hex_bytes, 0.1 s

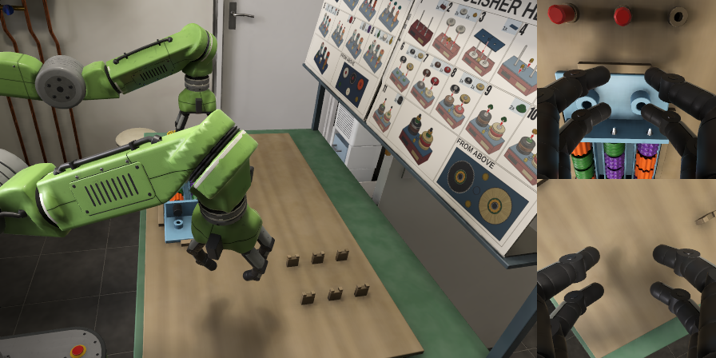R -15 441 439, 10 94 33, 96 0 -27, 44, tips 18 -30 146, 18 30 147, -18 30 146, -18 -30 147. L -145 489 912, 0 100 -1, 97 0 24, 28, tips 19 22 147, 18 -22 146, -18 -22 147, -18 22 146. Base. Camera 582, 5 54 84, 100 -9 0

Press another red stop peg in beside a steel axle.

800800800800800800A6E80080080080080080080080080080080080087B7F1824800800800C81800800800800800800800800800800800800800800800
